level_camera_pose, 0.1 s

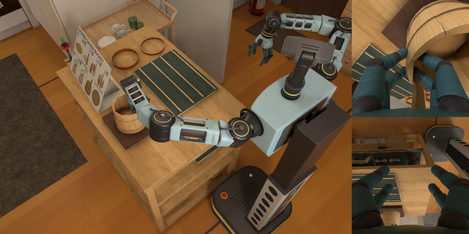R 377 1107 1126, -17 98 -12, 59 0 -81, 68, tips 19 -42 131, 19 42 131, -19 42 131, -19 -42 131. L -227 1175 876, 7 98 17, -99 6 8, 4, tips 19 9 131, 19 -10 131, -19 -11 131, -19 10 130. Base. Camera 1328, -4 82 57, 100 5 0
R594777532483598488559500419068t500500500i500500500m500500500r500500500 L443794469507598517401506508004t500500500i500500500m500500500r500500500 B500500500

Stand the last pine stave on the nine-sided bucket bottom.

R593777532483598488559500419044t500513500i500488500m500488500r500512500 L443794469507598517401506508000t500499499i500503499m500502499r500498499
